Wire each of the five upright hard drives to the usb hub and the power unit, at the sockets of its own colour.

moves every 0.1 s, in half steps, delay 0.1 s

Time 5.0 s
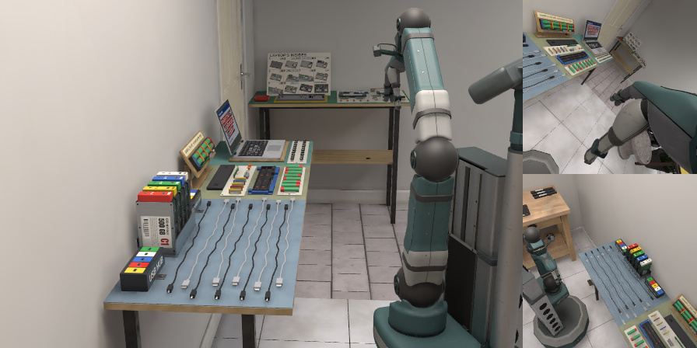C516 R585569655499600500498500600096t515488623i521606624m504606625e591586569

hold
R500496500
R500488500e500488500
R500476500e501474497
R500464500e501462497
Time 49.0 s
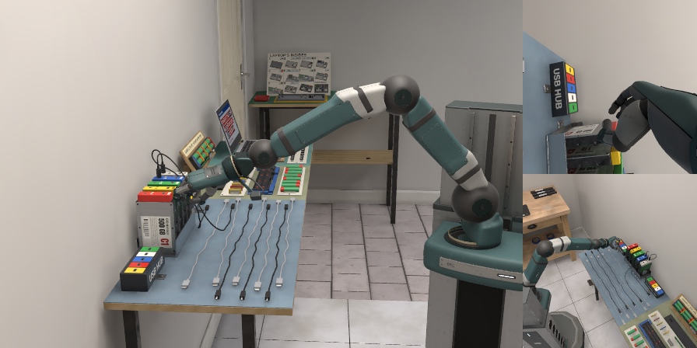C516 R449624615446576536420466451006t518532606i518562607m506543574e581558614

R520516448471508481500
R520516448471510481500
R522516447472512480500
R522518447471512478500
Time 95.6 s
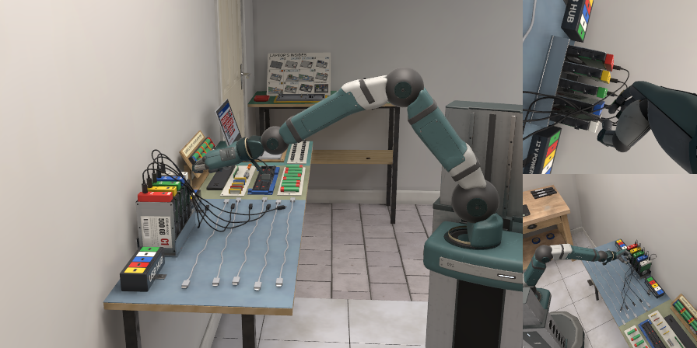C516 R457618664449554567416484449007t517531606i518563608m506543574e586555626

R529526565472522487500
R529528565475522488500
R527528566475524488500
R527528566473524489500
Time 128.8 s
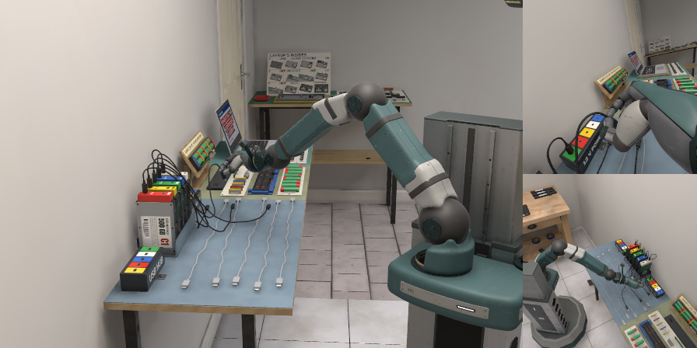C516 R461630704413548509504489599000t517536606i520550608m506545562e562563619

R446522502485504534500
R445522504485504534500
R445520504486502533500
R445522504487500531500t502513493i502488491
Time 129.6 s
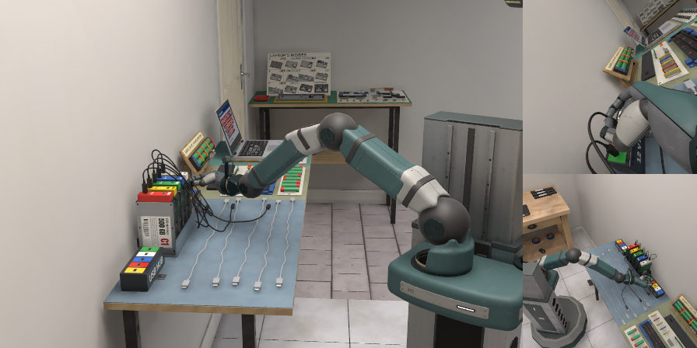C516 R437638705401511505506511599000t517536606i520550608m506546563e545583626

R475508502500498500500
R484506501
R490504499
R496500501
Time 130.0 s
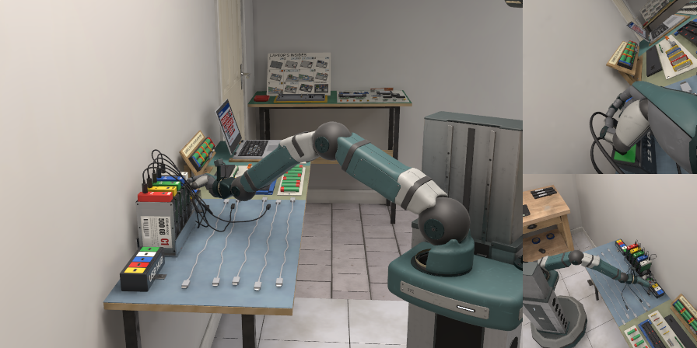C516 R432640706401511503504511599000t517536606i520550608m506546563e542589627

R500498500500500500500
hold
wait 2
R500500500499500498500
R500502500498500497500
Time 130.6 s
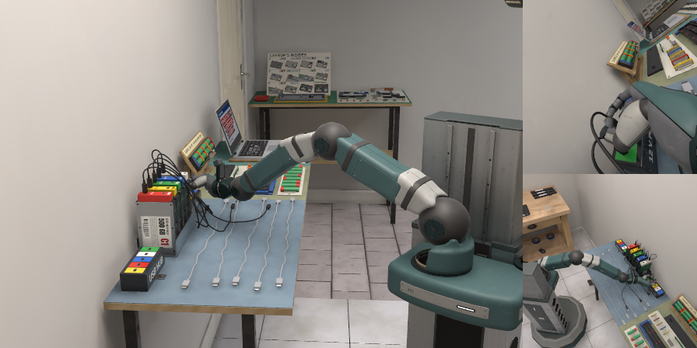C516 R432640706401511503504511599000t517536606i520550608m506546563e542589627

R500502500497500495500
R501502502497500495500
R499502503497500492500
R499504503495500489500
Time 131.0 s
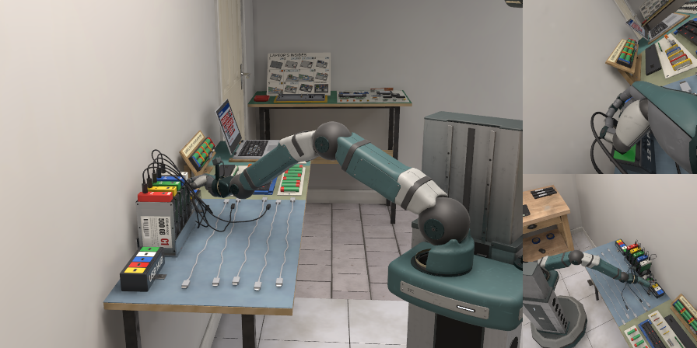C516 R432641706401515503505513599000t517536606i520550608m506546563e542589627

R498506501493500486500
R498508501492500484500
R500510500494500487500
R501510502
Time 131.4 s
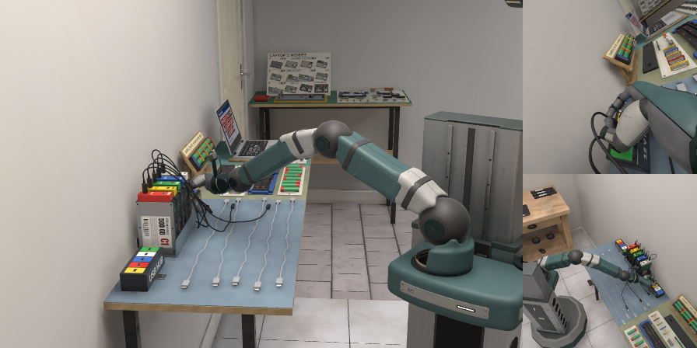C516 R431643706403525501506518598000t517536606i520550608m506546563e542588627

R501510502
R500512500500500500500
R499510498
R500514500t502513493i502488491
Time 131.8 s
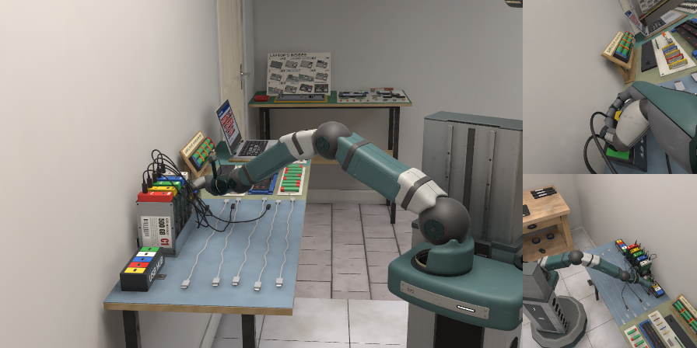C516 R431645706403526501506518598000t517536606i520550608m506546563e542589627

R500518500t503516492i503486490
R500520500t503518490i504484488
R499522498t503520488i504482486
R499526498t504522486i505481484
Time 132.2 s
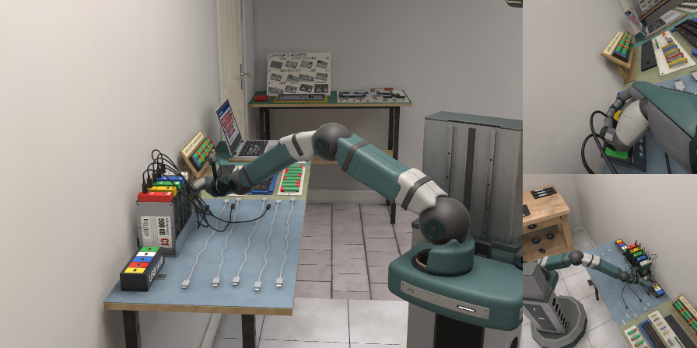C516 R432646707403526501506518598000t517536606i519550607m507546563e542590628

R501530497t504524484i505479482
R501532497
R501530497
R500536500
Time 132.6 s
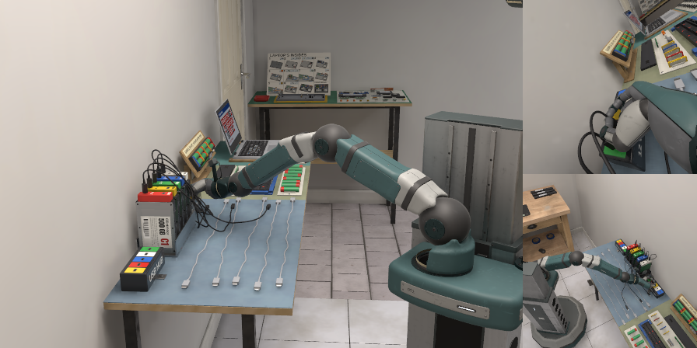C516 R432647707403525501506517598000t517536605i520550607m507546563e542590628

R498502501499500498500
hold
hold
R499504498
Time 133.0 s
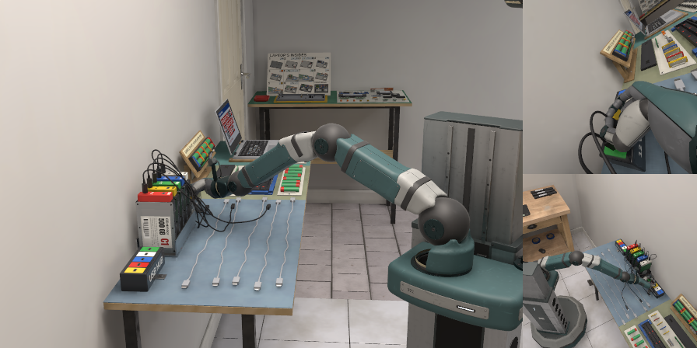C516 R431647707403526501506518598000t517537606i520550607m507546563e542590628

hold
hold
R501504497t504523485i505480483
R501504497499500498500t503515491i503489490m500500502
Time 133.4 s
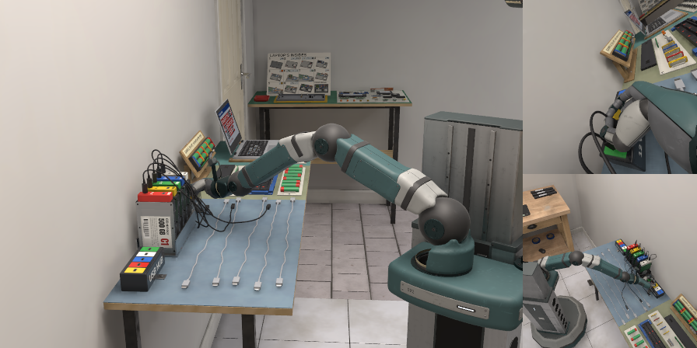C516 R431647707403526501506518598000t517537606i520550607m507546563e542590628

Rt501502499i500504498m500498507
R500504500t500495501i498512501
Rt500494501i498513501m500499508
Rt500493501i498511501
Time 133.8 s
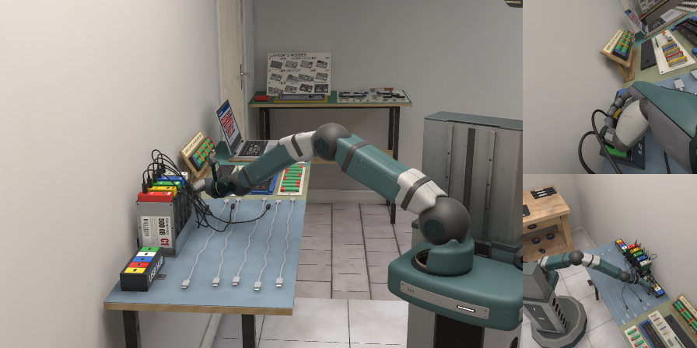C516 R431647706404527501506518598000t517535606i519557607m507544569e542590628

Rm500499503
Rt501496501i500501500m500500502
R503500501i500498500
R510500501t501498501
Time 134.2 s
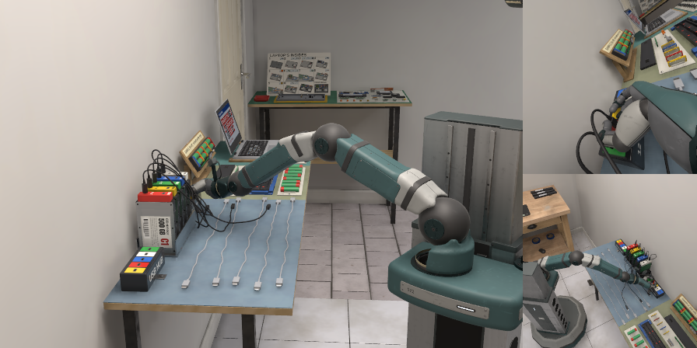C516 R432647706404527501506518598009t517530606i518565608m507543573e542590628

R522496500500502500500t500500501
R533492499t500502500
R540488499502504499500
R546484500502504499500t500502499
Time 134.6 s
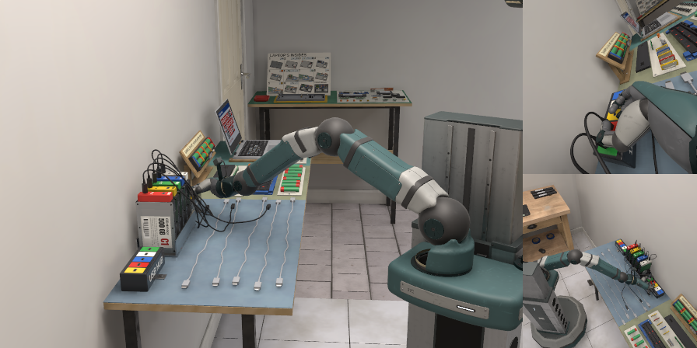C516 R437646706404527502507518598009t518530607i518563608m507543574e544586627

R549484501502504496500t500500499i500501500
R540490502508500487500
R534496504513496479500
R533498507517494474500
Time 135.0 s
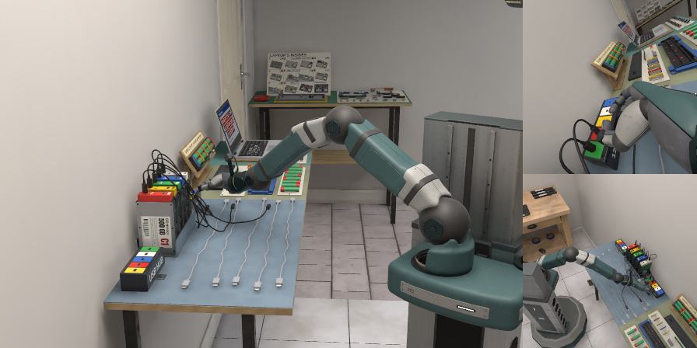C516 R446644707406533504509513599009t518530606i518564608m507544574e549578626

R534496508519492471500
R533498507518490469500
R531496506518490469500
R531498506518488469500
